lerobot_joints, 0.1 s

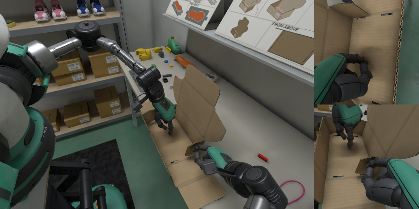R joints 66 53 -60 85 114 -69 -32, 508 -163 883, -33 28 -90, 51 86 8, 0, tips 33 78 95, 28 109 122, 5 41 64, -10 37 59, -22 38 54. L joints 108 35 -107 106 81 -67 24, 471 71 879, -15 38 -91, -65 66 38, 0, tips 33 -78 94, 29 -108 123, 5 -41 64, -10 -38 59, -22 -38 54. Torso joints 219. Base. Camera 305 -367 1371, 27 72 -64, 92 -38 -4
{"right_j1.pos": 66.5, "right_j2.pos": 52.9, "right_j3.pos": -60.1, "right_j4.pos": 85.3, "right_j5.pos": 114.1, "right_j6.pos": -69.2, "right_j7.pos": -32.1, "right_grip.pos": 0, "right_thumb_x.pos": 32.8, "right_thumb_y.pos": 78.3, "right_thumb_z.pos": 94.6, "right_index_x.pos": 28.0, "right_index_y.pos": 108.8, "right_index_z.pos": 121.7, "right_middle_x.pos": 5.5, "right_middle_y.pos": 40.5, "right_middle_z.pos": 64.1, "right_ring_x.pos": -9.5, "right_ring_y.pos": 37.2, "right_ring_z.pos": 58.9, "right_little_x.pos": -21.8, "right_little_y.pos": 37.7, "right_little_z.pos": 54.3, "left_j1.pos": 108.2, "left_j2.pos": 35.0, "left_j3.pos": -106.9, "left_j4.pos": 106.2, "left_j5.pos": 80.8, "left_j6.pos": -66.6, "left_j7.pos": 23.7, "left_grip.pos": 0, "left_thumb_x.pos": 33.0, "left_thumb_y.pos": -77.8, "left_thumb_z.pos": 94.4, "left_index_x.pos": 28.6, "left_index_y.pos": -108.3, "left_index_z.pos": 122.6, "left_middle_x.pos": 5.4, "left_middle_y.pos": -40.6, "left_middle_z.pos": 63.6, "left_ring_x.pos": -9.6, "left_ring_y.pos": -37.6, "left_ring_z.pos": 58.6, "left_little_x.pos": -21.8, "left_little_y.pos": -37.5, "left_little_z.pos": 54.2, "t1.pos": 218.9, "forward.pos": 0.0, "left.pos": 0.0, "turn_left.pos": 0.0}

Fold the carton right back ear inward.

{"right_j1.pos": 63.0, "right_j2.pos": 54.3, "right_j3.pos": -59.8, "right_j4.pos": 90.3, "right_j5.pos": 113.9, "right_j6.pos": -59.7, "right_j7.pos": -39.3, "right_grip.pos": 0, "right_thumb_x.pos": 32.9, "right_thumb_y.pos": 78.4, "right_thumb_z.pos": 94.5, "right_index_x.pos": 29.2, "right_index_y.pos": 110.1, "right_index_z.pos": 121.1, "right_middle_x.pos": 5.5, "right_middle_y.pos": 39.7, "right_middle_z.pos": 64.9, "right_ring_x.pos": -9.5, "right_ring_y.pos": 37.2, "right_ring_z.pos": 58.7, "right_little_x.pos": -21.6, "right_little_y.pos": 37.7, "right_little_z.pos": 54.3, "left_j1.pos": 107.5, "left_j2.pos": 33.7, "left_j3.pos": -107.6, "left_j4.pos": 104.7, "left_j5.pos": 81.2, "left_j6.pos": -67.3, "left_j7.pos": 23.1, "left_grip.pos": 0, "left_thumb_x.pos": 32.9, "left_thumb_y.pos": -77.9, "left_thumb_z.pos": 94.2, "left_index_x.pos": 30.6, "left_index_y.pos": -117.2, "left_index_z.pos": 118.6, "left_middle_x.pos": 5.4, "left_middle_y.pos": -40.2, "left_middle_z.pos": 64.0, "left_ring_x.pos": -10.0, "left_ring_y.pos": -37.8, "left_ring_z.pos": 59.1, "left_little_x.pos": -21.3, "left_little_y.pos": -37.7, "left_little_z.pos": 54.5, "t1.pos": 219.9, "forward.pos": 0.1, "left.pos": 0.0, "turn_left.pos": 0.0}
